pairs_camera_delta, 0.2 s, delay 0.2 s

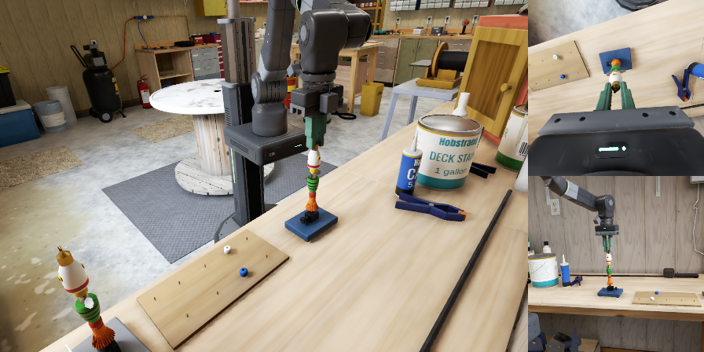R 116 -78 671, 4 88 48, 82 -30 48, 15. Camera 495, -4 -88 -48

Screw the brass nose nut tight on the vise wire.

position x=+0 y=+1 z=+0 rotation rx=+1.6 ry=+31.1 rz=+16.9 grip=-2
